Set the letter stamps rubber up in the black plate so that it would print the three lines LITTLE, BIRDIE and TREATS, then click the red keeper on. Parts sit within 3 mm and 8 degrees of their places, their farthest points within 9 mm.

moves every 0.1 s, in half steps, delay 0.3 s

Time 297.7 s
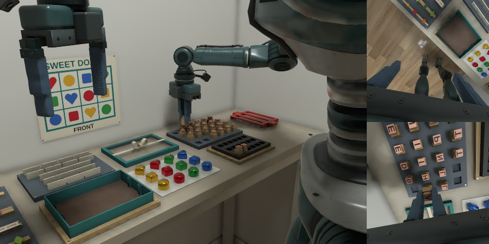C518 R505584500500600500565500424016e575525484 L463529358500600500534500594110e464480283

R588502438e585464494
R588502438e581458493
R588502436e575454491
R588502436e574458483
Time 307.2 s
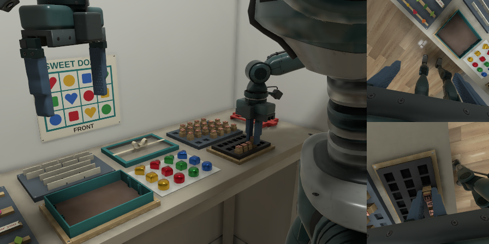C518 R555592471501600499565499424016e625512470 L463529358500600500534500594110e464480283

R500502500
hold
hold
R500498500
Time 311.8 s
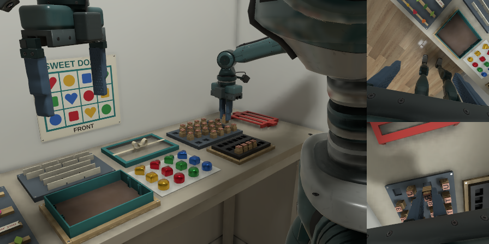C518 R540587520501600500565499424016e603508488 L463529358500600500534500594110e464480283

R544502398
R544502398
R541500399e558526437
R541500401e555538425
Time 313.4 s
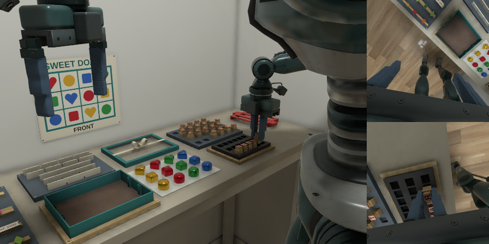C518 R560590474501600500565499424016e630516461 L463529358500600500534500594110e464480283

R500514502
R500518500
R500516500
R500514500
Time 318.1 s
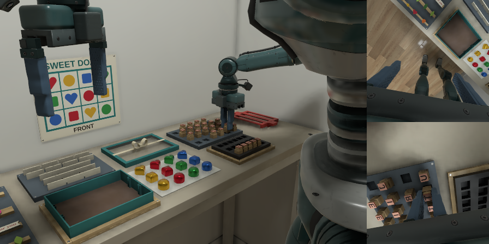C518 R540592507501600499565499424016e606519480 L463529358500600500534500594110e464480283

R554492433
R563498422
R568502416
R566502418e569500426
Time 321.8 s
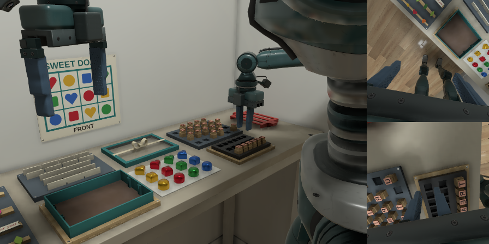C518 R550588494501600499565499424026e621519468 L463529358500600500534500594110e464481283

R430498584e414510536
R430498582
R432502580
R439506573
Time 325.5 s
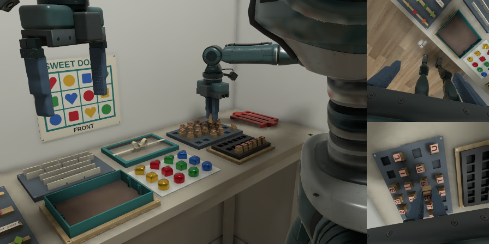C518 R527584503501600500565499424016e596523482 L463529358500600500534500594110e464481283

R526502392
R523502404
R517504423
R510516455
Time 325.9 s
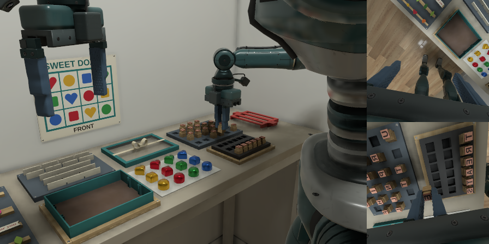C518 R533584480501600500565499424016e606525476 L463529358500600500534500594110e464480283

R506528482
R502528496
R500520500
R498510500
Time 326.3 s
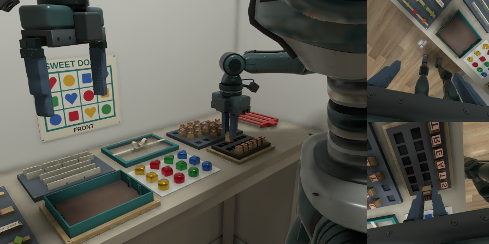C518 R536586466501600500565499424016e610527471 L463529358500600500534500594110e464480283

hold
R500500502
hold
hold
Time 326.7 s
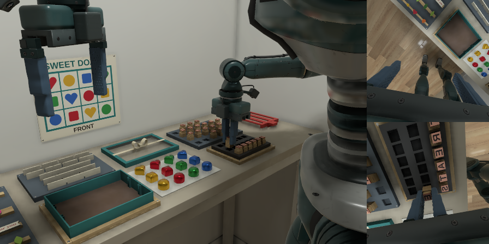C518 R536590466501600499565499424016e610528470 L463529358500600500534500594110e464480283

R500504500
R500508500500500502500
R500514500
R500518500
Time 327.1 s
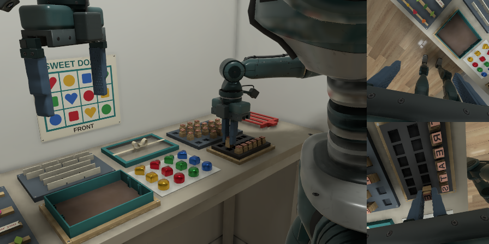C518 R536590466501600499565499424016e610528470 L463529358500600500534500594110e464480283

R500518498e499512490
R500514500
R500510500
R500506500500500500510
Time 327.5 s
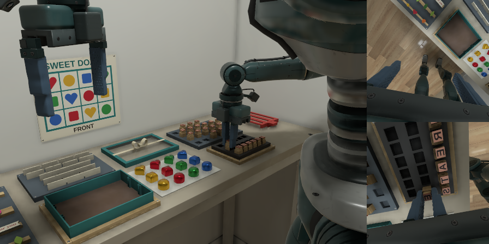C518 R536593466500600499565499424016e610529469 L463529358500600500534500594110e464480283

hold
hold
hold
R500498500
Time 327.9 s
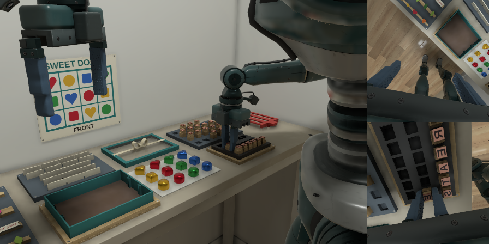C518 R536595466500600499565499424024e610530468 L463529358500600500534500594110e464481283

R500488500
R500476502
R497466506
R493464515
R478476542
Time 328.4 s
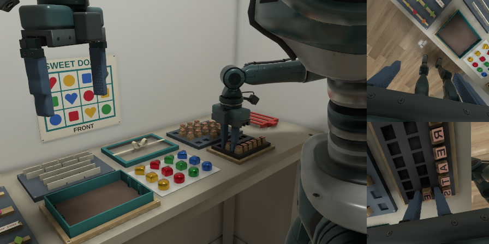C518 R536594466500600499565499424026e610530468 L463529358500600500534500594110e464481283

R463492573
R453500594
R450502602
R448500604
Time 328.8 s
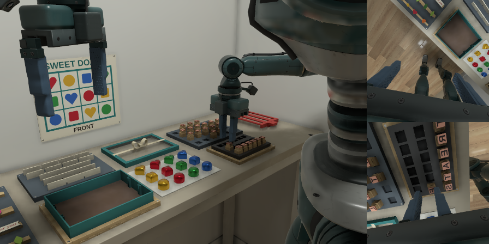C518 R534587470500600499565499424026e609528471 L463529358500600500534500594110e464481283

R448500604502500500500e432504522
R450502602
R455508592
R468508565
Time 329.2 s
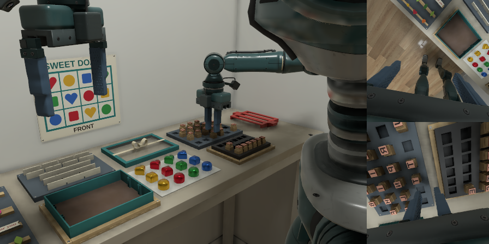C518 R524588491500600499565499424026e597527478 L463529358500600500534500594110e464481283

R481508536
R491506515
hold
R500500500500500498500
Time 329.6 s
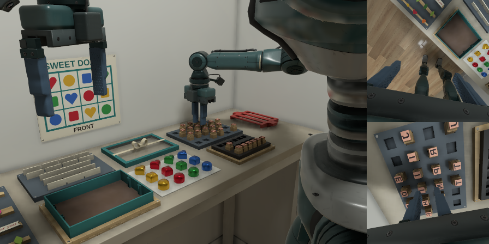C518 R515589509500600499565499424026e584528481 L463529358500600500534500594110e464480283

hold
hold
R502510500
R502520500
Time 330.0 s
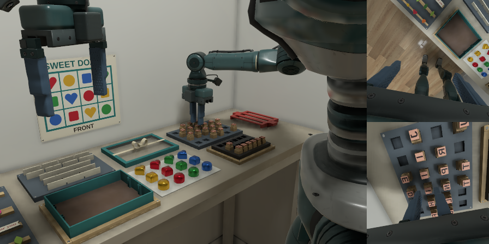C518 R514589511501600499565499424026e581528482 L463529358500600500534500594110e464480283

R502528500
R500528500
R498520498
R500510498
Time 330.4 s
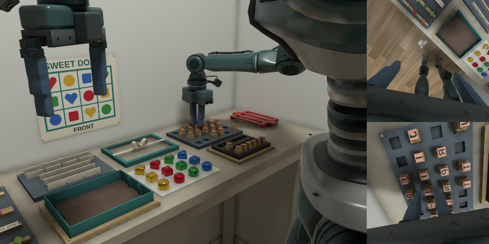C518 R514591511501600499565499424026e581528481 L463529358500600500534500594110e464480283

R500504500
hold
hold
R500500500500500500473
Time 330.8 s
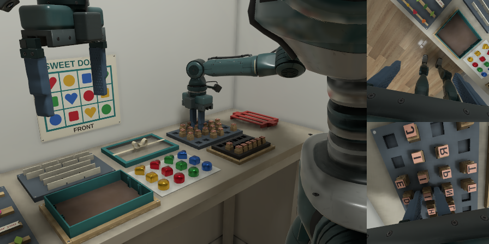C518 R514596511501600499565499424026e580530480 L463529358500600500534500594110e464480283

hold
hold
hold
R500498500
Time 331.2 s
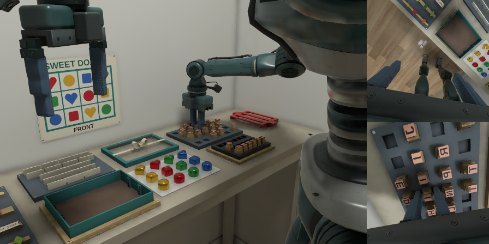C518 R514596511501600499565499424025e580530480 L463529358500600500534500594110e464480283

R500488500
R500476500
R502456500
R505442492
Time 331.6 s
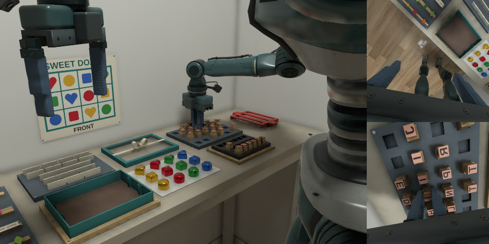C518 R514596511501600499565499424017e580530480 L463529358500600500534500594110e464480283

R519452474
R533474451
R547492430
R554498415e572500479
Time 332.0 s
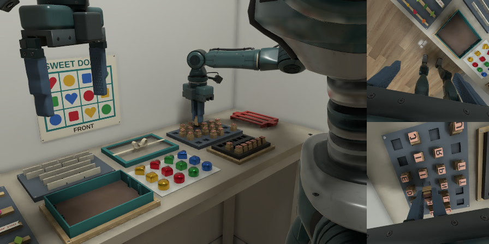C518 R514587511501600500565499424016e583527482 L463529358500600500534500594110e464480283

R559502407
R559502407
R559502409
R556502411
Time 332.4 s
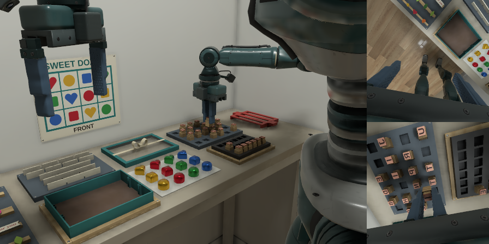C518 R525584495501600500565499424016e595526480 L463529358500600500534500594110e464481283

R549502424
R537506443
R521518468
R507528487e508512483
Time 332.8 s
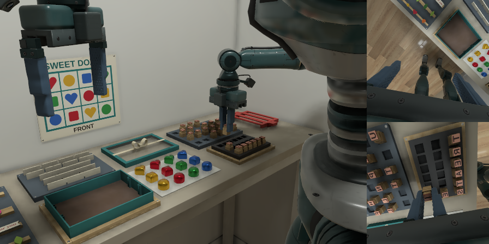C518 R535584478501600500565499424016e609524474 L463529358500600500534500594110e464481283

R500528498
R498520502
R500510500
R500502500500500502500
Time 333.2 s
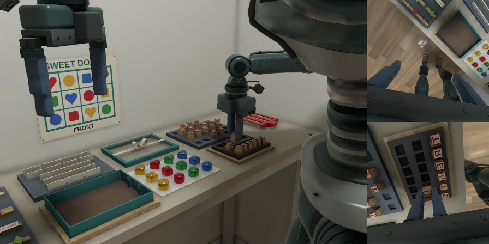C518 R541588470501600499565499424016e614525470 L463529358500600500534500594110e464480283

hold
hold
R502504500
R502508502
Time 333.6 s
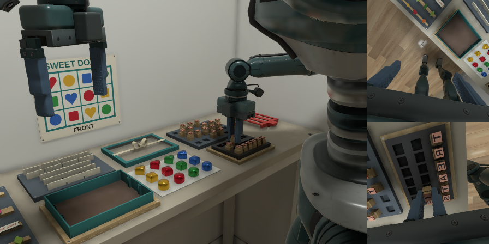C518 R541590470501600499565499424016e614526469 L463529358500600500534500594110e464480283

R502514502
R500516500
R498516500
R500516500
